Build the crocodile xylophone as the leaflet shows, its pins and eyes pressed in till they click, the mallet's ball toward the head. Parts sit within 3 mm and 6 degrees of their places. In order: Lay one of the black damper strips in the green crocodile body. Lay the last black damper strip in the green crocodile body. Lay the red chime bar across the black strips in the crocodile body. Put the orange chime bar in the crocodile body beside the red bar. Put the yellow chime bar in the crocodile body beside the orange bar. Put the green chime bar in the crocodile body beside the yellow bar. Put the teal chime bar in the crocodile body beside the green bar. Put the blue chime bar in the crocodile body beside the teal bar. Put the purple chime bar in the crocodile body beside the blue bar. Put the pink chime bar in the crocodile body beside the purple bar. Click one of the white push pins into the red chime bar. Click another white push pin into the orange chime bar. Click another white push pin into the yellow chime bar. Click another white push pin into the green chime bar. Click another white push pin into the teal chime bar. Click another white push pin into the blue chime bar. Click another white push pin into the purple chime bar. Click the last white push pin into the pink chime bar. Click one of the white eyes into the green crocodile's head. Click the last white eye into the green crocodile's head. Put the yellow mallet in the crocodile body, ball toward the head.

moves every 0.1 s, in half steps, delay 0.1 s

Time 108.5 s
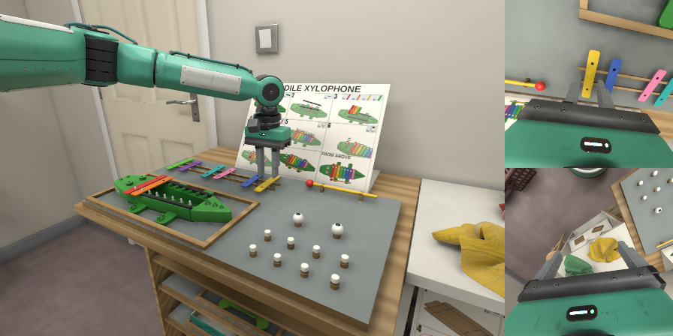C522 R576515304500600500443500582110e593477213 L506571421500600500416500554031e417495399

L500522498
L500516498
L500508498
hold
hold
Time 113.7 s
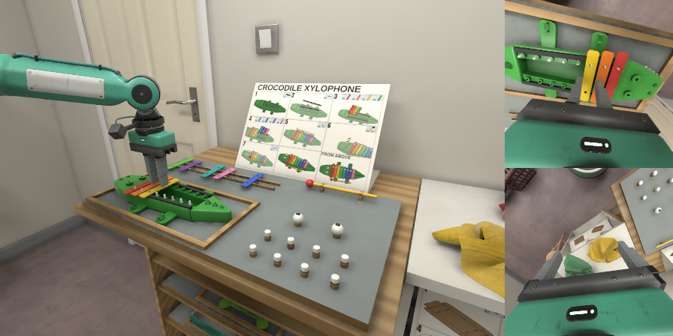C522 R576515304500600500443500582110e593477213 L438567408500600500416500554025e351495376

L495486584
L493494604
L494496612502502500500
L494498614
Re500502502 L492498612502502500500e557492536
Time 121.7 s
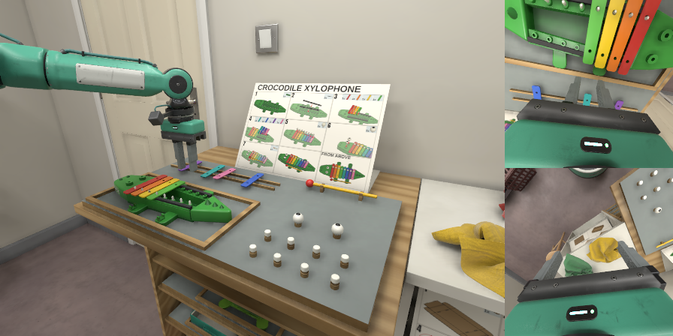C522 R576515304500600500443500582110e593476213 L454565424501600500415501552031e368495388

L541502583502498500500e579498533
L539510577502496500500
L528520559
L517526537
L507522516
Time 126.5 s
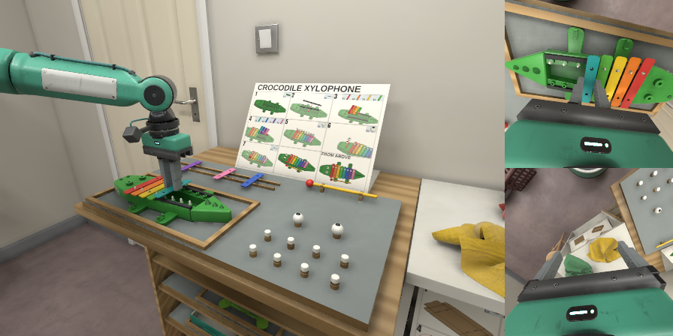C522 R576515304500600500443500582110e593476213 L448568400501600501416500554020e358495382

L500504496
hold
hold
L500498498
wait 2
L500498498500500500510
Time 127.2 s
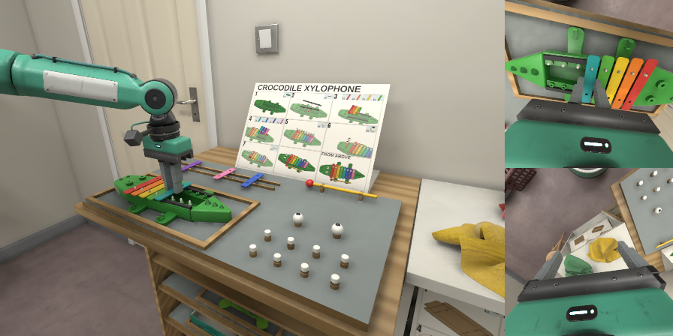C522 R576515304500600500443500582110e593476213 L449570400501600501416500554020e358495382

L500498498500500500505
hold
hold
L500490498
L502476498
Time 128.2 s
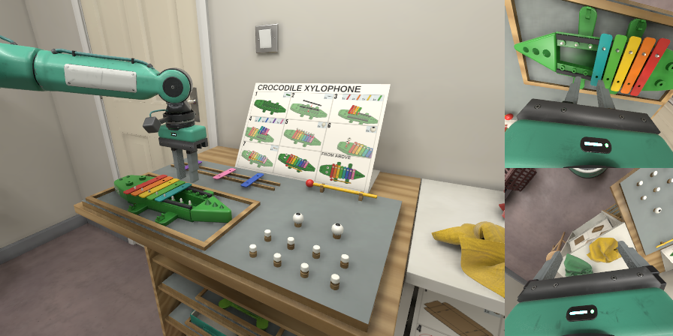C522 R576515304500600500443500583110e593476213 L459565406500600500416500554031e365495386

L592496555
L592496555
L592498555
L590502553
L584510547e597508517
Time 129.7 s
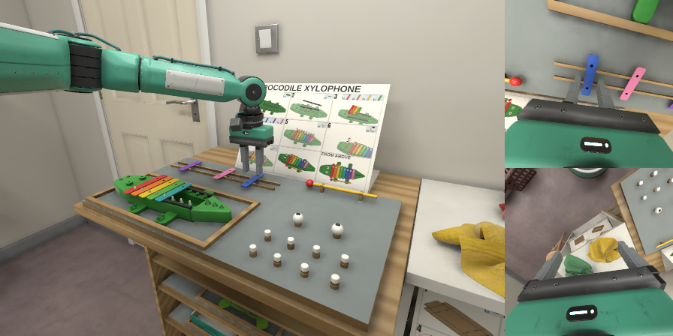C522 R576515304500600500443500582110e593476213 L496572428500600500415500553031e408498398

L500522498
L500516498
L500508498
L500502498
hold
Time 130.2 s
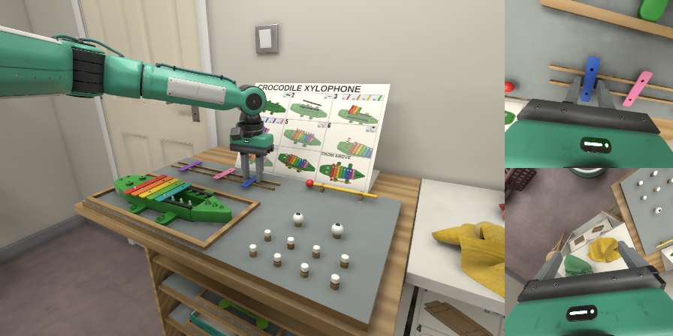C522 R576515304500600500443500582110e593476213 L496577428500600500415500553031e408500398

L498498498500500500468
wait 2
L500496496
hold
L500496498
hold
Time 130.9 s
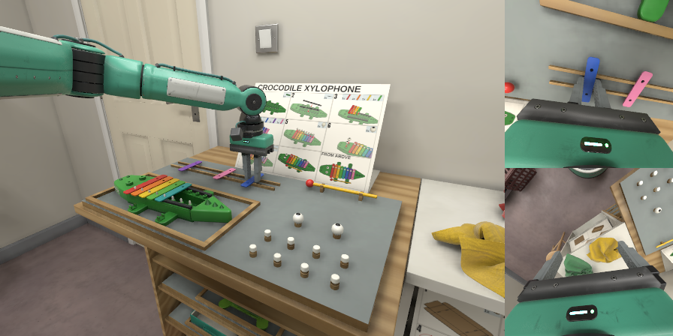C522 R576515304500600500443500582110e593476213 L496577428500600500415500553020e408500398

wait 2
L498482496
L496464494
L479450483
L461446467500502500500
L438458450e436482492
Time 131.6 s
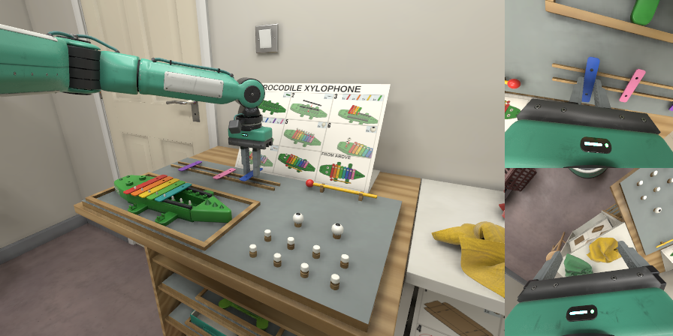C522 R576515304500600500443500582110e593476213 L494571427501600500415500553020e405498398

L424474438e422482487
L418490435
L416496433
L418498433
L418498433
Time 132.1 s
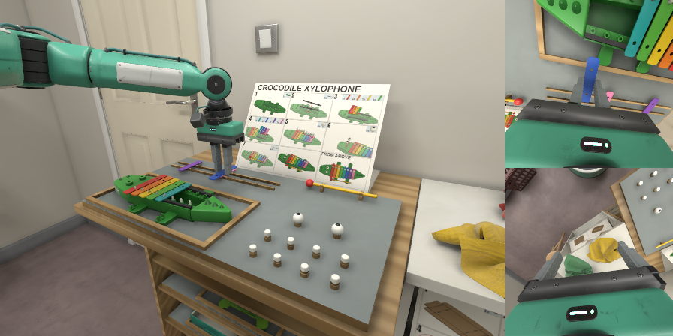C522 R576515304500600500443500582110e593476213 L475565412501600501415500553020e383495394

L422498437
L428500442500502502500
L446504456
L465508471
L484504487
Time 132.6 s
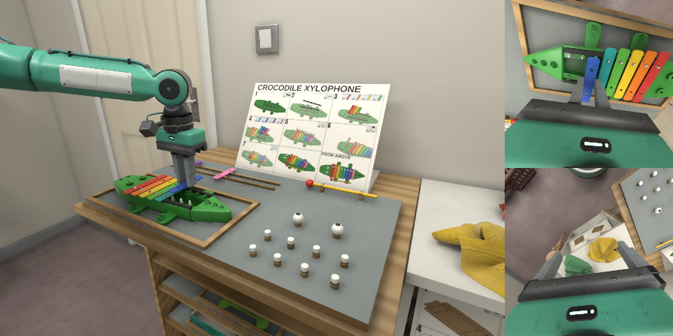C522 R576515304500600500443500582110e593476213 L456565398500600501416500554020e364495385

L496500494
hold
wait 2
L500500496
L500502496
L500506498
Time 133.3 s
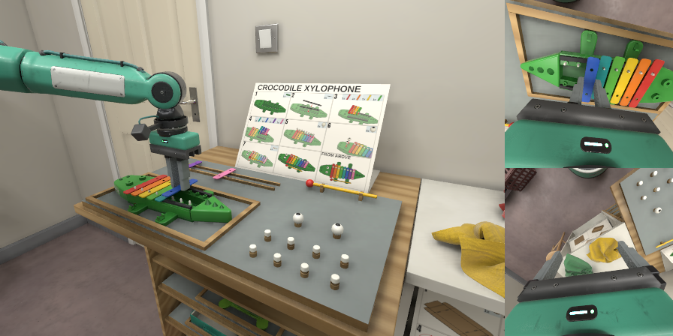C522 R576515304500600500443500582110e593476213 L454567397500600501416500554020e362495384

L500506498500500498500
L500508498
L500508496
L500506496
L500502498
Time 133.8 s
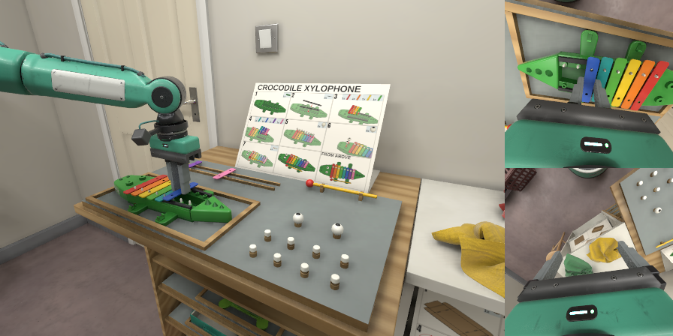C522 R576515304500600500443500582110e593476213 L454569396501600500416500554020e362495384

L500500498
hold
hold
hold
L500498498500500500510
L500498498500500500505
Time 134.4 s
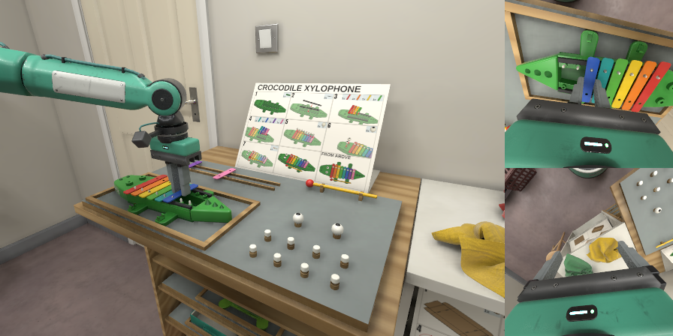C522 R576515304500600500443500582110e593476213 L454570396501600500416500554020e362495384

hold
hold
L498490498
L498476500
L497470516500500500506
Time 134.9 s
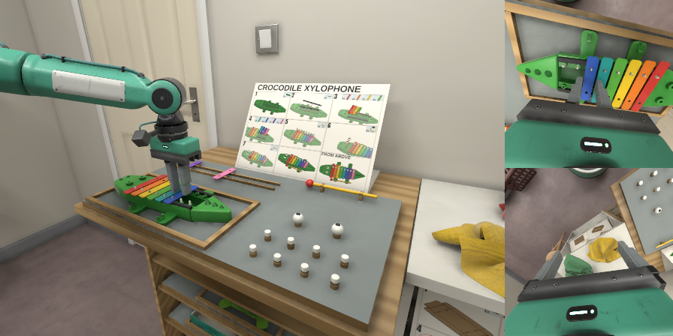C522 R576515304500600500443500582110e593476213 L454569397501600500416500554025e362495384

L493476542
L490486570
L487494592
L483498603
L483498605502502500500e525496517
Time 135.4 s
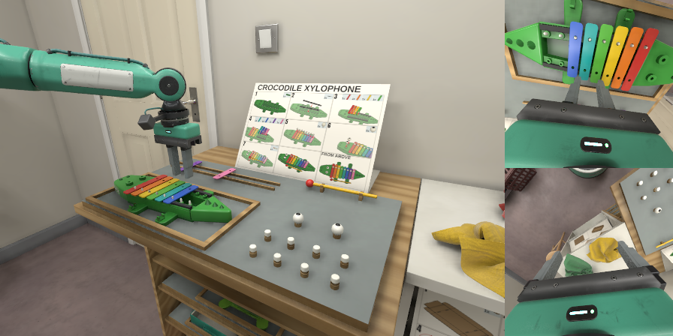C522 R576515304500600500443500582110e593476213 L452565413501600500416501554031e362495385

L483498605e533494521
L483496605
L485498605
L485498605502502502500
L485502599
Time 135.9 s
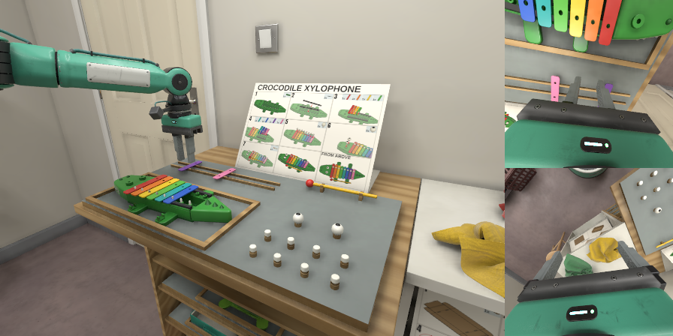C522 R576515304500600500443500582110e593476213 L448565441501600500416501555031e369494388

L485510593
L488518570
L493526542
L497524518
hold
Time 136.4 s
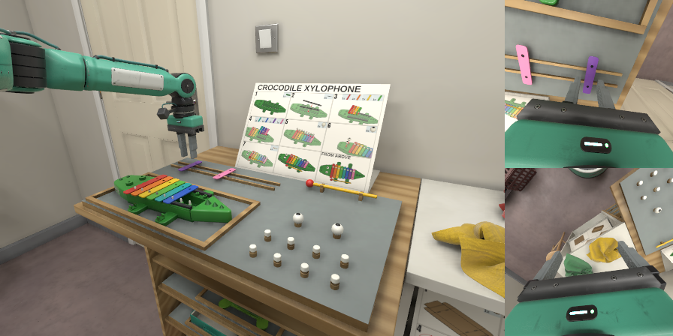C522 R576515304500600500443500582110e593476213 L446570460501600500417501556031e381497393

hold
hold
L500508498
L500518498
L500524498
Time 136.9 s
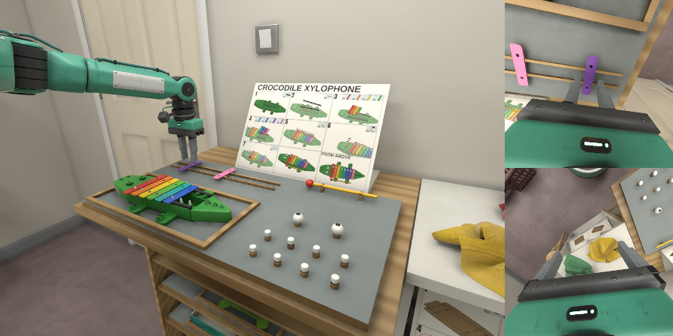C522 R576515304500600500443500582110e593476213 L446572461500600500417500556031e382497393

L500522498
L500516496500502500500
L500508496e510498504
hold
hold
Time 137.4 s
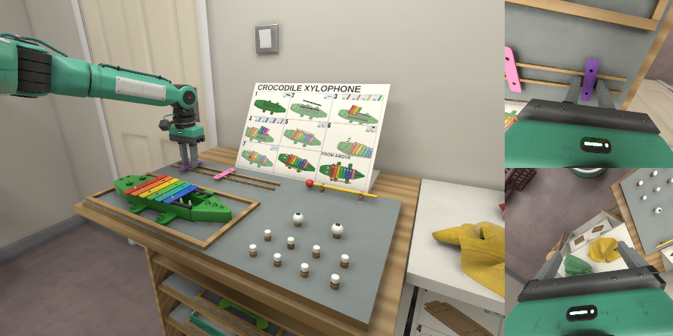C522 R576515304500600500443500582110e593476213 L445577461500600500417500556031e383499394

hold
L500498496500500500468
hold
hold
L500496498
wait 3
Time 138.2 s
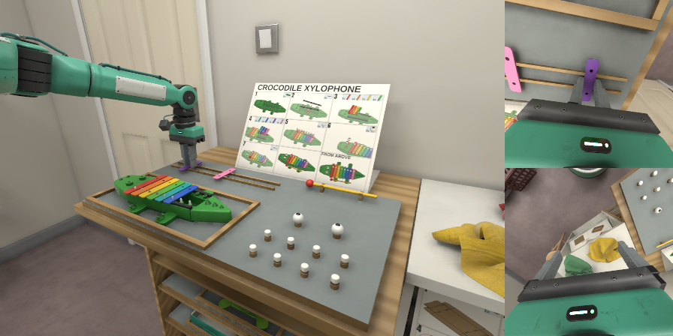C522 R576515304500600500443500582110e593476213 L446577461500600500417500556020e383498394

L500480496
L502460490
L507446468500498500500
L512444440
L517456413
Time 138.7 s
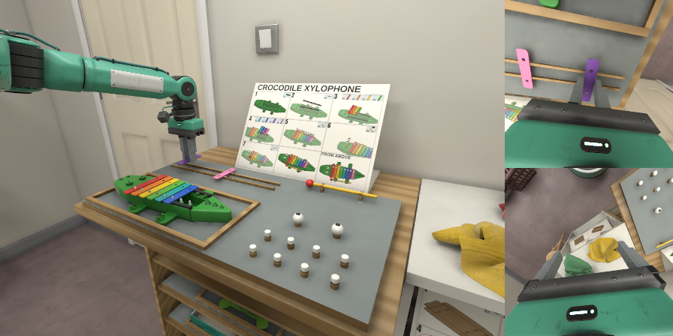C522 R576515304500600500443500582110e593476213 L446569457500600500417500556020e380496393

L521476395
L522492391
L524496389
L524498387498498498500
L524498385
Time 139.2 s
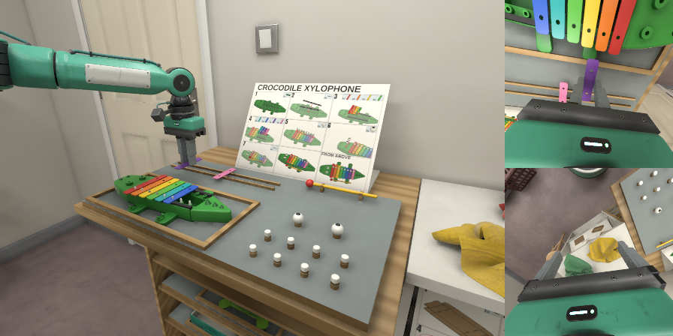C522 R576515304500600500443500582110e593476213 L452565430500600501417500555020e369495388

L522498387e490494498
L522500389
L524500393
L521500403
L515504423498498500500
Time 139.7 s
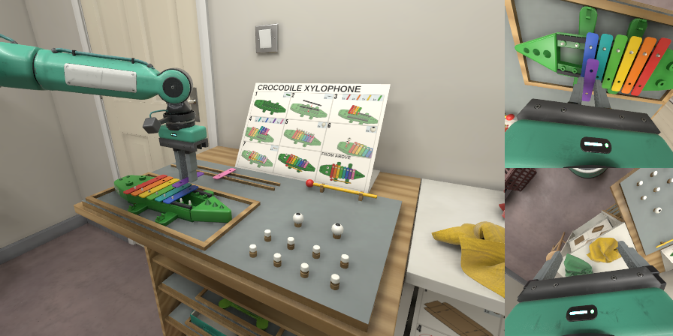C522 R576515304500600500443500582110e593476213 L457565402501600501416500555020e365494386

L510508448
L505506474
L502500490
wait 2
L498500498
L498502498
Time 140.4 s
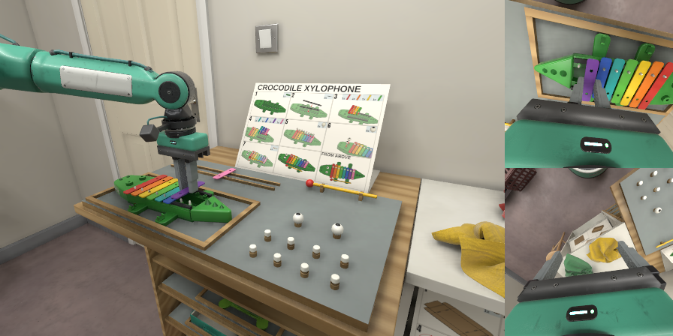C522 R576515304500600500443500582110e593476213 L459566393501600500416501554020e366495387

L500504498
L500506498
L500508498
L500508498
L500506496
